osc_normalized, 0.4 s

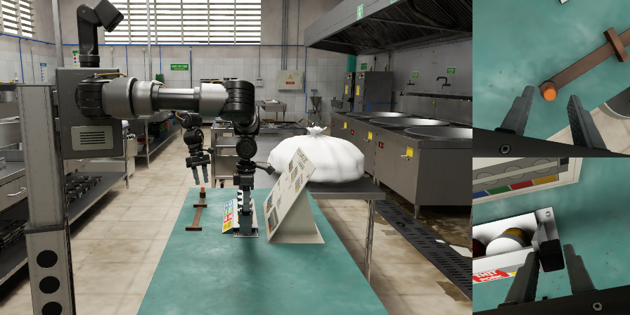R 534 -190 113, 0 0 -100, -33 -94 -1, 31. L 505 309 82, 11 -24 -96, -90 -43 0, 42. Base. Camera 58 -1423 543, 33 92 -19, 94 -33 0

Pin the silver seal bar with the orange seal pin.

[0.002, 0.001, 0.014, 0.000, 0.000, 0.000, 0.27, 0.003, -0.017, -0.126, 0.015, 0.013, -0.001, 0.97, 0.000, 0.000, 0.000]
